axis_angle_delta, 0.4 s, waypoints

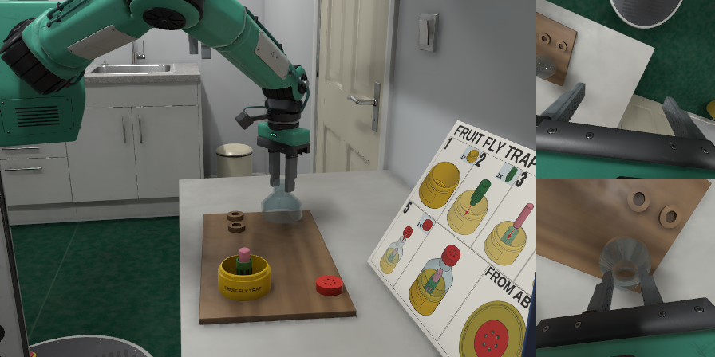R 510 -382 103, -1 1 -100, -35 94 1, 35. L 417 -82 349, 0 0 -100, 0 100 0, 110. Camera 108 -1362 461, 34 89 -31, 94 -35 0

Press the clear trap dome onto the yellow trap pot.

right position: -7.8 -11.4 4.5; rotation: -0.75 0.07 -0.65 0.7; gripper: 2.4
left position: -0.1 -0.1 0.0; rotation: 0.09 -0.54 -0.84 0.1
